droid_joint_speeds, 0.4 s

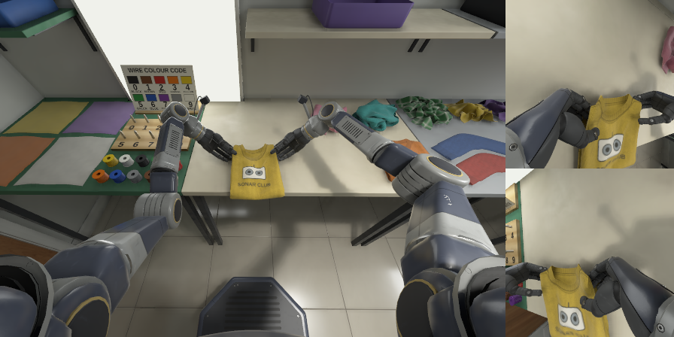R joints 29 73 -85 47 115 -71 49, 589 -76 809, -45 82 -35, 62 0 -79, 25, tips 15 27 124, 21 67 125, 4 67 125, -12 67 121, -28 70 110. L joints 6 53 -4 48 44 -99 44, 585 71 809, -45 -82 -35, -61 0 79, 25, tips 15 -27 124, 21 -66 125, 4 -67 125, -13 -68 122, -27 -69 109. Torso joints 470. Base. Head 0 52. Camera 110 0 1324, 61 0 -79, 0 -100 0

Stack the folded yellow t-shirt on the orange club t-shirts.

[0.15, 0.01, 0.06, 0.00, -0.03, -0.08, -0.14, 0.64, 0.000, -0.011, 0.000, 0.000, 0.012, 0.000, 0.000, 0.014, 0.000, 0.000, 0.014, 0.000, 0.000, 0.012, 0.000, 0.14, 0.04, 0.02, -0.01, 0.00, -0.06, -0.16, 0.64, 0.000, 0.011, 0.000, 0.000, -0.014, 0.000, 0.000, -0.012, 0.000, 0.000, -0.012, 0.000, 0.000, -0.013, 0.000, 0.000, 0.000, 0.000, 0.000, 0.00, 0.00]
